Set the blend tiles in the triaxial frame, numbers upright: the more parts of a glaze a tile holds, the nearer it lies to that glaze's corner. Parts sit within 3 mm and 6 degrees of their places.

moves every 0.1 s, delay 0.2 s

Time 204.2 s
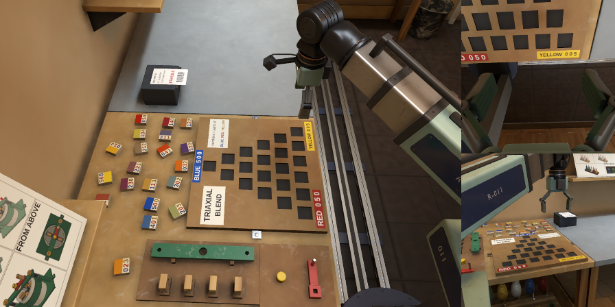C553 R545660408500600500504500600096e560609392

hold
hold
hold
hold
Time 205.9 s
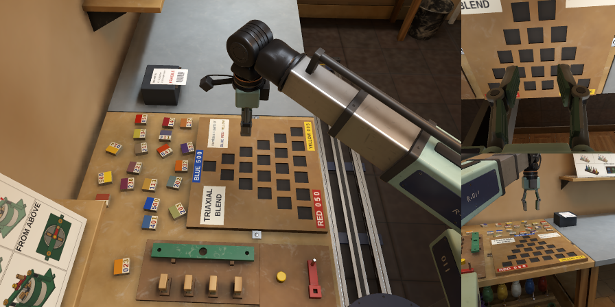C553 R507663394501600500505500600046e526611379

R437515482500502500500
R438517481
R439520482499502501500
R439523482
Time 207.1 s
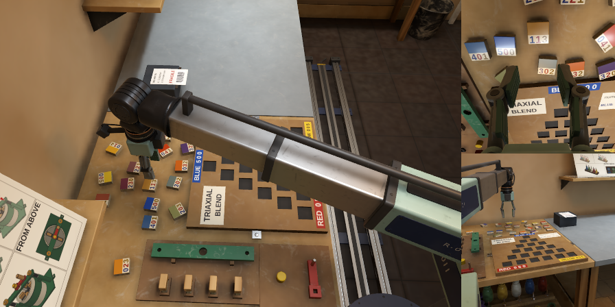C553 R448686377501600500511500599046e471630367

hold
hold
R500500500
hold
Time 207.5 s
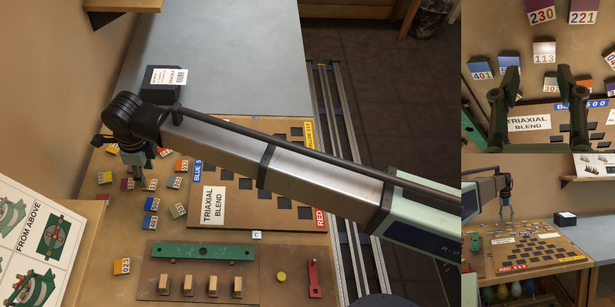C553 R444692376500600500512500599046e467636366

hold
R500510503
R500519505
R499527507
R499528508
R499525506
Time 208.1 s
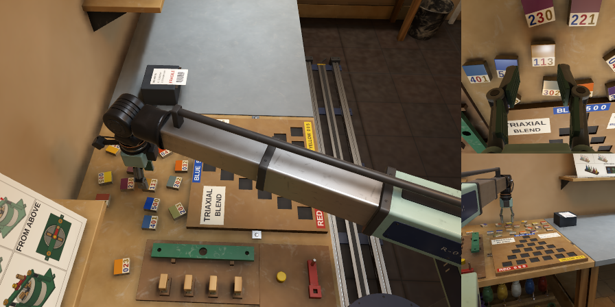C553 R444695377500600500512500599046e467638367

R500521503
R500516501
R500514500
hold
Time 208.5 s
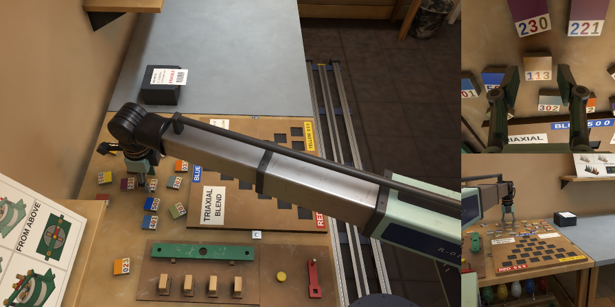C553 R444703379500600500512500599046e467645369

hold
R500501500
R500500500500500500481
hold
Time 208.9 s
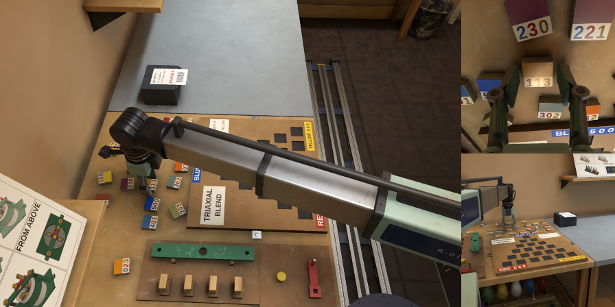C553 R444706379500600500512500599046e467648369

hold
hold
hold
hold
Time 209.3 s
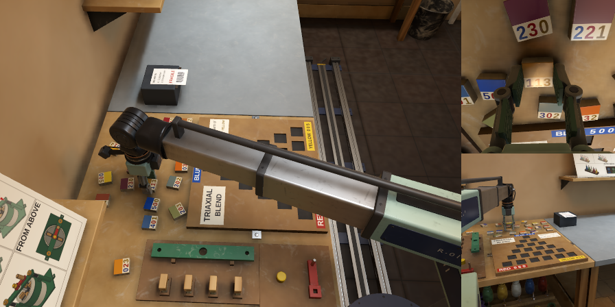C553 R444707379500600500512500599035e467648369

R500489500
R501479500
R505469501
R512469503
R526476508500499500500
R541486512
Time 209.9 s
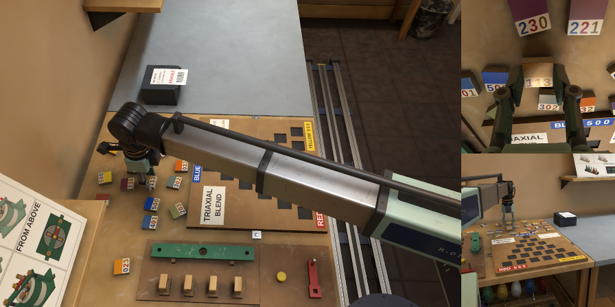C553 R444701379500600500512500599035e467644369

R554494516500498500500
R561496518
R564497519
R565497519500499499500
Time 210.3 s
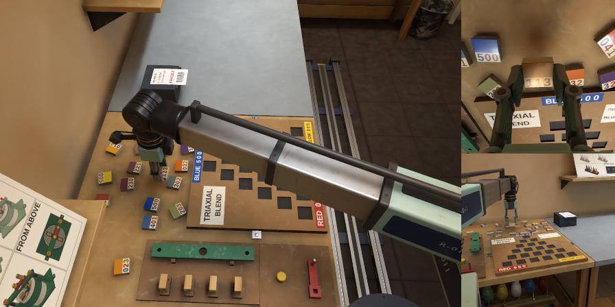C553 R455695382500600500510500599035e478638371

R565499519500498499500
R565499519
R565500519500498500500
R565501519
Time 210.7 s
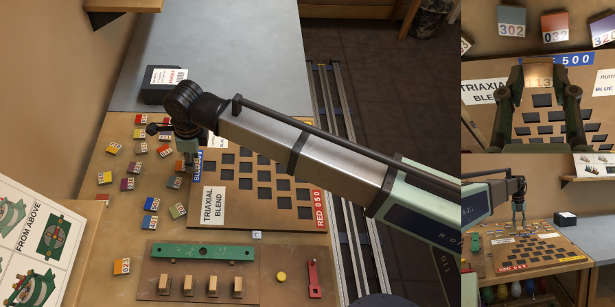C553 R477694388500600500509500600035e498638376

R566503520
R566504519500499499500
R565504519500498499500
R565505519
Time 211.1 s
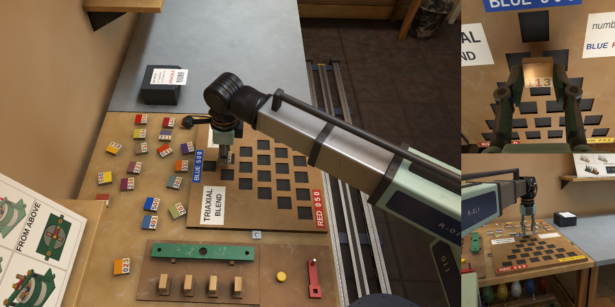C553 R498694395499600500507500600035e519638380

R565506519501498500500
R564506519
R555506516
R544505513500499499500
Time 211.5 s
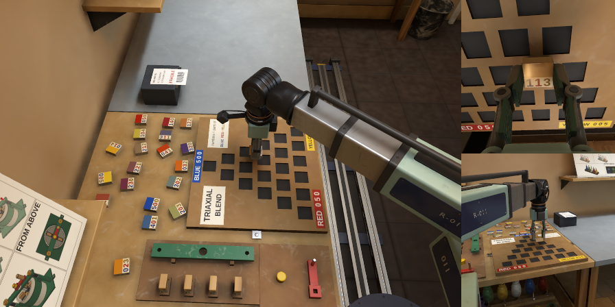C553 R520696401500600500505500600035e539639385

R527503508
R514501504
hold
hold
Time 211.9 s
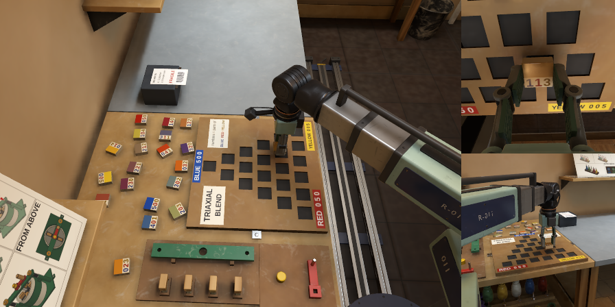C553 R536698406500600500504500600035e553641387

hold
R500509500
R500516500
R500519500
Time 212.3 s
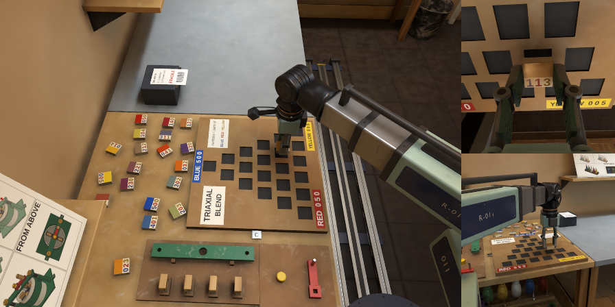C553 R537698406500600500504500600035e554641387

R499514501
R500509500
R500505500500500500510
R500502500500500500507
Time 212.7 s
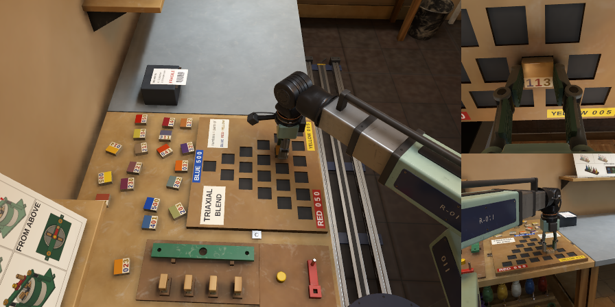C553 R537703406500600500504500600035e554645388

hold
hold
hold
hold
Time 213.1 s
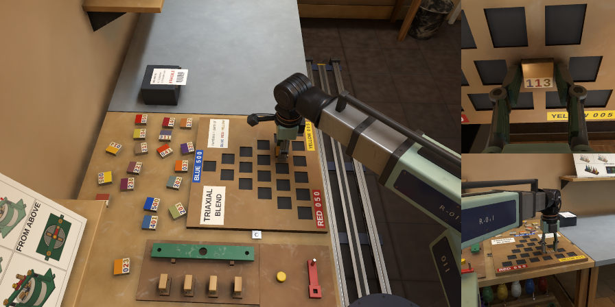C553 R537704406500600500504500600042e554646388

R500492500
R499484500
R496478501
R489478504
R473483510
R457489515500501500500
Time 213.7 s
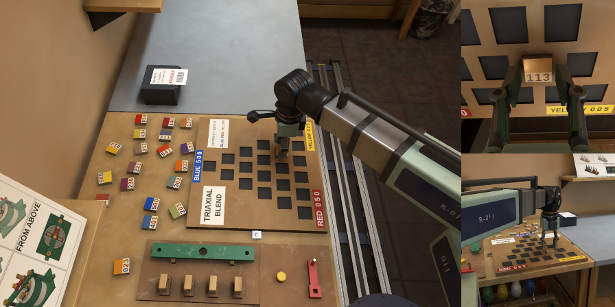C553 R537700406500600500504500600042e554643388

R443495520
R436497523
R432498524500501500500
R431498524500502501500
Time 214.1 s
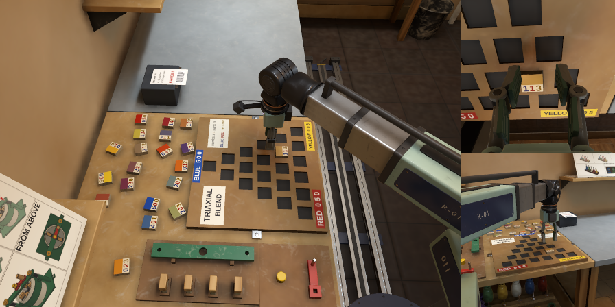C553 R525696410500600500505500600042e543639392

R431500524
R431500524
R431502524500501500500
R431503524500501500500
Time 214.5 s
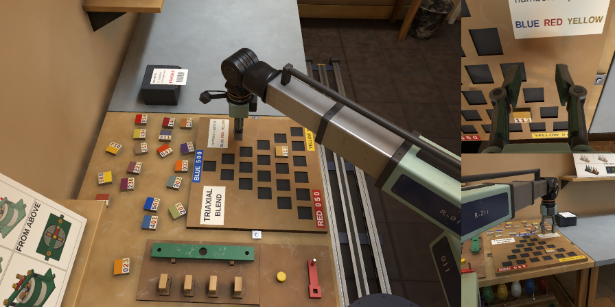C553 R503695418500600500506500600042e521638402

R432505524
R432506524500502501500
R431507524
R433507524
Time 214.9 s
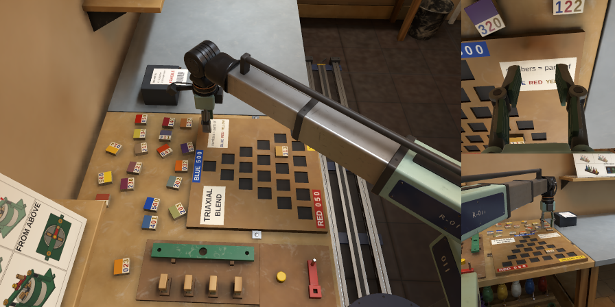C553 R480696427501600500507500600042e499639411

R441507521500501500500
R453506516
R471504510
hold
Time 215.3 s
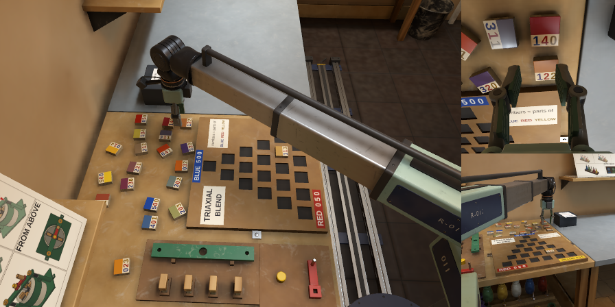C553 R458698434500600500509500600042e478641419

hold
hold
hold
R500510500
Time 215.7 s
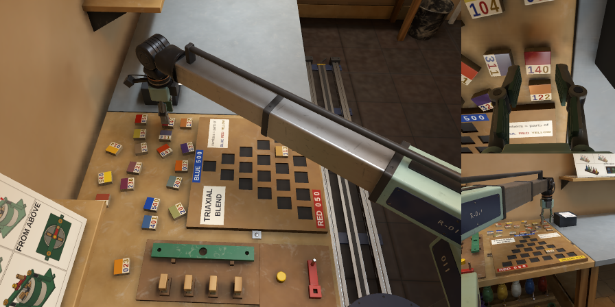C553 R451699437500600500509500600042e470642422

R500520500
R500524500
R500519500
R500510500
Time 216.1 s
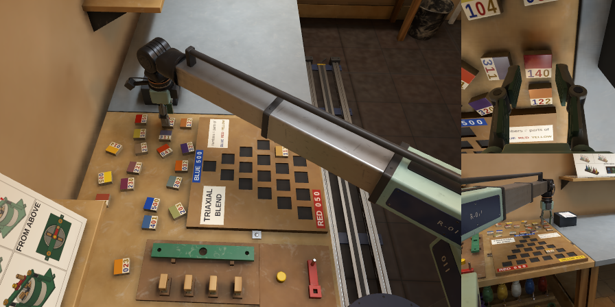C553 R451703437500600500509500600042e471644422

hold
hold
R500500500500500500485
hold
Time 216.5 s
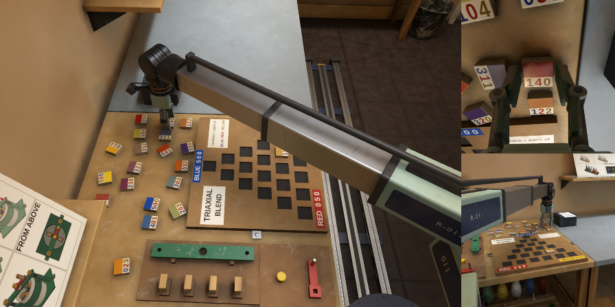C553 R451707437500600500509500600042e471649422

hold
hold
hold
hold
hold
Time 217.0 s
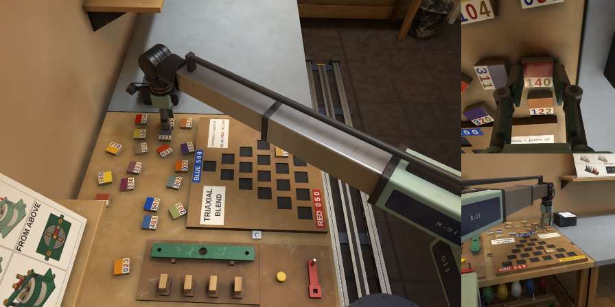C553 R451707437500600500509500600035e471649422

hold
R500490500
R501479499
R504469497
R509468492
R521476482
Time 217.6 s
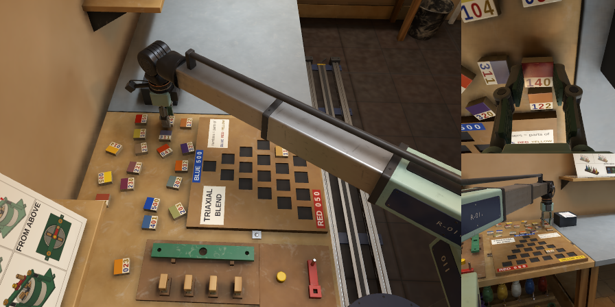C553 R451703437500600500509500600035e471646422

R533486472
R544494462500499500500
R550497458
R553497455
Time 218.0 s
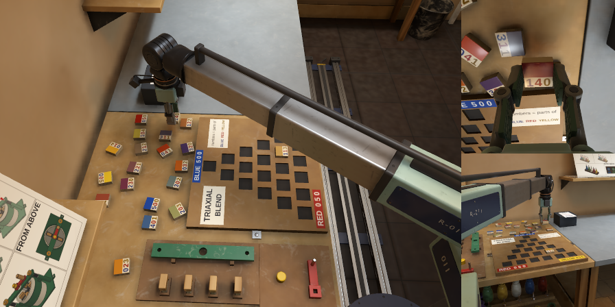C553 R458695431500600500509500600035e476639417

R554498455500499500500
R553498454
R553499454500499500500
R553499454500499500500
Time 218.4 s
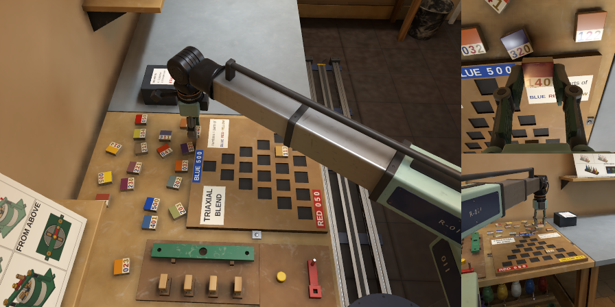C553 R475694416500600500508500600035e493638403

R554500455
R554501455500498499500
R553502455
R553503454
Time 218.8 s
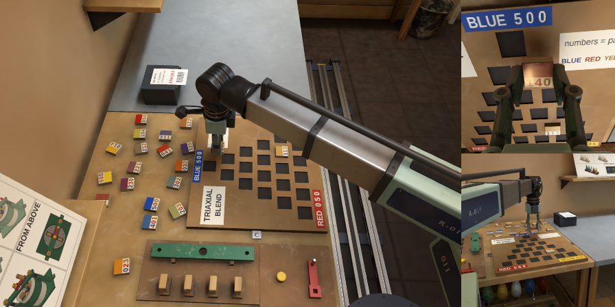C553 R493694401499600500507500600035e511638388

R553504454499499500500
R554504455
R554505455499499500500
R554506455
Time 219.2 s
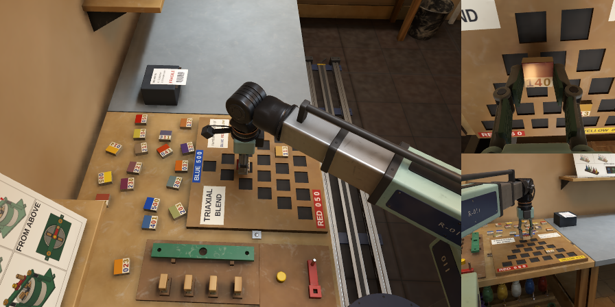C553 R511695385500600500505500600035e529638373

R552506455500499500500
R545505461
R536504469500499499500
R523503481
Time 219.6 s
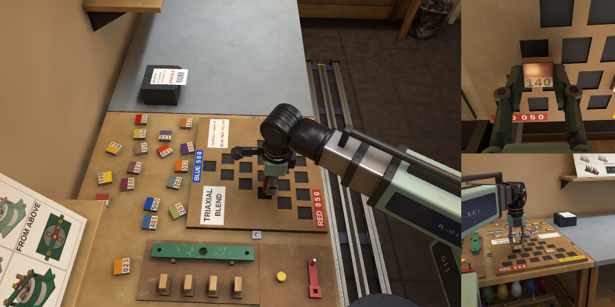C553 R528697371499600500504500600035e547640358

hold
hold
hold
hold
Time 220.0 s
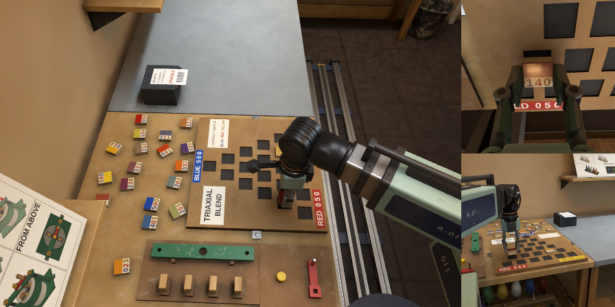C553 R536698364500600500504500600035e556641350

R500508500
R500515500
R500518500
R500514500
R500508500
